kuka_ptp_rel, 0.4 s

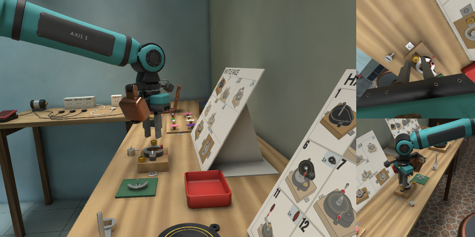R joints -44 5 102 0 72 149, 522 447 83, 0 0 -100, 97 -26 0, 28. Camera 776 -276 284, -23 95 -20, 97 22 -5

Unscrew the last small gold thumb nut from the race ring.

PTP_REL {A1 0.02, A2 0.42, A3 1.36, A4 0.00, A5 -1.77, A6 -0.02}
